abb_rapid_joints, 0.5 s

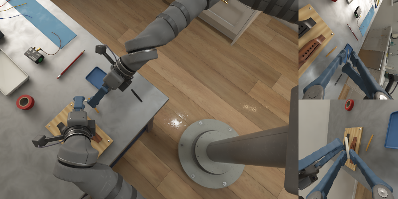R joints 84 24 -94 84 -123 39 74, 707 54 133, 53 58 -62, -1 -73 -69, 7. L joints 54 19 -32 76 -142 82 19, 745 78 147, 48 -60 -64, 5 -70 71, 15. Camera 475 172 735, 8 -28 -96, -96 -28 0
T_ROB_R: MoveAbsJ [84.0,24.1,-93.5,84.2,-123.3,39.2,74.5], vmax, fine, tool0;
T_ROB_R: g_MoveTo 6.8;
T_ROB_L: MoveAbsJ [54.0,19.4,-31.5,76.1,-142.1,82.5,18.7], vmax, fine, tool0;
T_ROB_L: g_MoveTo 14.7;

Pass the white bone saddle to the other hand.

T_ROB_R: g_MoveTo 0.2;
T_ROB_L: MoveAbsJ [54.8,17.5,-32.5,72.7,-142.5,81.2,18.0], vmax, fine, tool0;
